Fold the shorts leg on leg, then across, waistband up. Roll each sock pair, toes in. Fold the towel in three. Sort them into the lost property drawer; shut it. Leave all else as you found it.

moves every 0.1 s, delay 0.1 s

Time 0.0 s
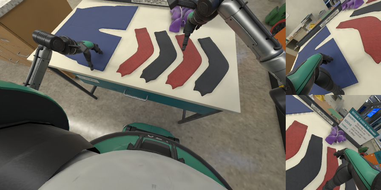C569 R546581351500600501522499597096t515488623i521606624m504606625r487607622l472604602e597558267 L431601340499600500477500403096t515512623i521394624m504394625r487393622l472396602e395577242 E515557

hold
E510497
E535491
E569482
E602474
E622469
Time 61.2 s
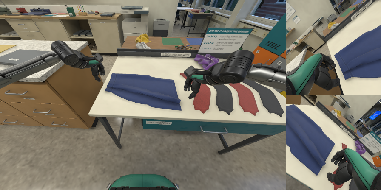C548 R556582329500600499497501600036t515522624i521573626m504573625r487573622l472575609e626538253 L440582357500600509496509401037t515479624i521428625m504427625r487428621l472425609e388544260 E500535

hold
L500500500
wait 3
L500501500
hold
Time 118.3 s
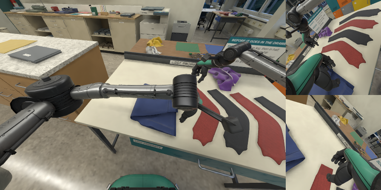C548 R580587366500600499482501598041t515519625i521575625m504575626r487576621l473577609e618549264 L546587300500600500428500430042t515481624i521425625m504424625r487424622l473421609e444551291 E500535

B484444510
B484443510
B485443510
B485443510
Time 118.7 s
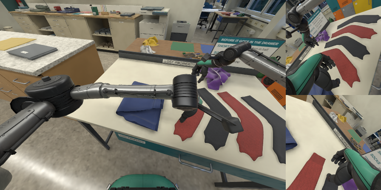C548 R580587366500600499482500598041t515519625i521575625m504575626r487576621l473577609e618549264 L546587300500600500428500430042t515481624i521425625m504424625r487424622l473422609e443551291 E500535

B485444510
B484444509
B485446509
B485447509
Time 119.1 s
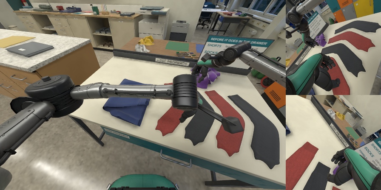C548 R580587366500600499482501598041t515519625i521575625m504575626r487576621l473577609e618549264 L546587300500600500428500430042t515481624i521425625m504424625r487424622l473421609e443551291 E500535

B486450509
B487452508
B488455508
B488458507
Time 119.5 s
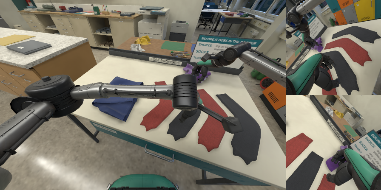C548 R580587365500600499482501598041t515519625i521575625m504575626r487576621l473577609e617549264 L546587300500600500428500430042t515481624i521425625m504424625r487424622l473421609e443550291 E500535

B489462507
B491465506
B492469505
B493473504
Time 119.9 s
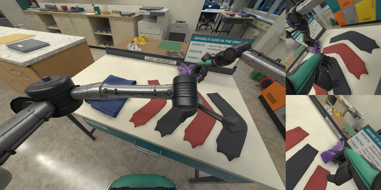C548 R580587366500600499482500598041t515519625i521575625m504575626r487576621l473577609e617549264 L546587300500600500428500430042t515481624i521425625m504424625r487424622l473421609e443551291 E500535

B493478504
B495482504
B496487502
B498491501
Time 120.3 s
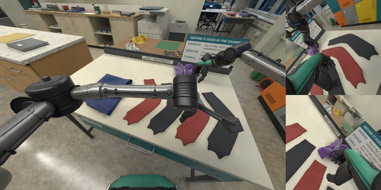C548 R580587366500600500482500598041t515519625i521575625m504575626r487576621l473577609e617549264 L546587300500600500428500430042t515481624i521425625m504424625r487424622l473421609e443551291 E500535

hold
hold
hold
hold
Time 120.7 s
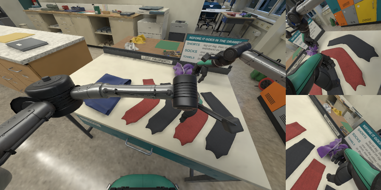C548 R580587365500600499482501598041t515519625i521575625m504575626r487576621l473577609e618549264 L546587300500600500428500430042t515481624i521425625m504424625r487424622l473421609e444550291 E500535

hold
hold
E493502
E473509
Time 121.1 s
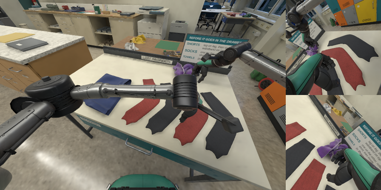C548 R579587366500600499482501598041t515519625i521575625m504575626r487576621l473577609e617549265 L545587300500600500429500430042t515481624i521425625m504424625r487424622l473421609e443550291 E500536

E447518
E432523
E438521
hold
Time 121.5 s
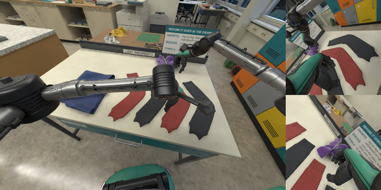C552 R546585380500600499460501592041t515519625i521575625m504575626r487576621l473577609e606547290 L528586308500600500446500416042t515481624i521425625m504424625r487424622l473421609e430549276 E487540

hold
hold
hold
hold
hold
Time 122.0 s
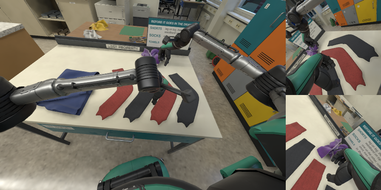C553 R536585383500600499454501589041t515519625i521575625m504575626r487576621l473577609e601547297 L522585310500600500452500412042t515481624i521425625m504424625r487424622l473421609e427548272 E483541

hold
R499502499 L501502499
R498506499 L503506499
R497510498 L505510498
R497513497 L506513497
R495516496500501500500 L508515496500501500500
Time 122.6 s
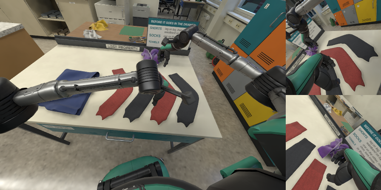C553 R535588382500600499454501589041t515519625i521575625m504575626r487576621l473577609e601548296 L524588309500600500452500412042t515481624i521425625m504424625r487424622l473421609e428550272 E483541

R494518496 L509518496
R494519496 L510519496
R495519496 L509519496
R495517497501501500500 L508517496500501500500
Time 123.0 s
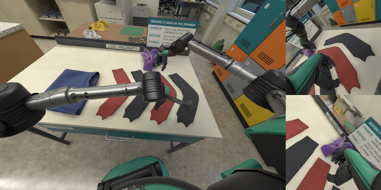C553 R533595381500600499455501589041t515519625i521575625m504575626r487576621l473577609e601550296 L527596308500600500451500413042t515481624i521425625m504424625r487424622l473421609e431554272 E483541

R496515497 L507515497
R497511498 L506511498
R498508498 L504507498
L502504498
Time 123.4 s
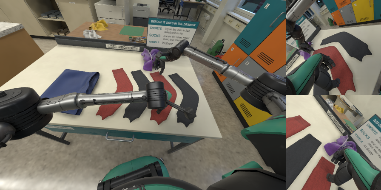C553 R531601380500600500456500590041t515519625i521575625m504575626r487576621l473577609e600552296 L530601307500600500450500413042t515481624i521425625m504424625r487424622l473421609e433557271 E483541

R499501499
hold
hold
R500499500
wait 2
R500498500
hold
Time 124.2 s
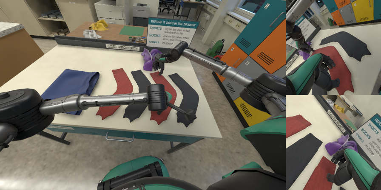C553 R531602379500600500456500590041t515519625i521575625m504575626r487576621l473577609e600552296 L530602307500600500450500413042t515481624i521425625m504424625r487424622l473421609e434557271 E483541

hold
hold
R500503499 L500502500
R500505499 L500504500
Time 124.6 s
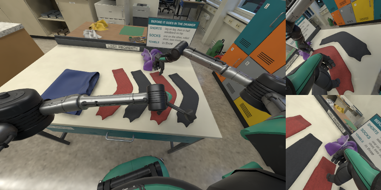C553 R531602379500600500456500590041t515519625i521575625m504575626r487576621l473577609e600552296 L530602307500600500450500413042t515481624i521425625m504424625r487424622l473421609e434557271 E483541

R500506499 L500506500
R500506499 L501505500500500499500e499500500
R500507498 L501505499
R501507498 L500505499
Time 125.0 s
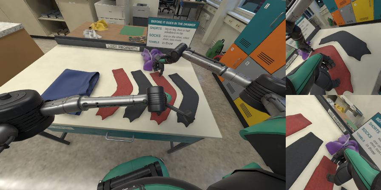C553 R531605379500600500456500590041t515519625i521575625m504575626r487576621l473577609e600553295 L531604307500600500450500413042t515481624i521425625m504424625r487424622l473421609e433557271 E483541

R501506499 L500506499
R500505499 L500506500
hold
R500501499
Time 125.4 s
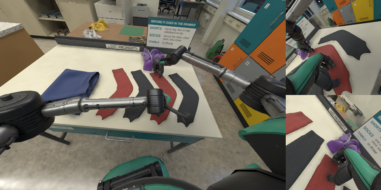C553 R531607378500600500456500590041t515519625i521575625m504575626r487576621l473577609e601554295 L531607307500600500450500413042t515481624i521425625m504424625r487424622l473421609e433558271 E483541

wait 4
R500500500 L500501499
R500501500 L500502499
R500503500 L500503500
R500504500 L500503500
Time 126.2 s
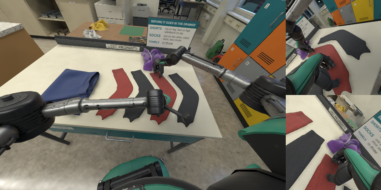C553 R531607378500600500456500590041t515519625i521575625m504575626r487576621l473577609e601554295 L531607307500600500450500413042t515481624i521425625m504424625r487424622l473421609e433559271 E483541

R500504500 L500503500
R500503500 L500503500
R500504499 L500503500
L500503500
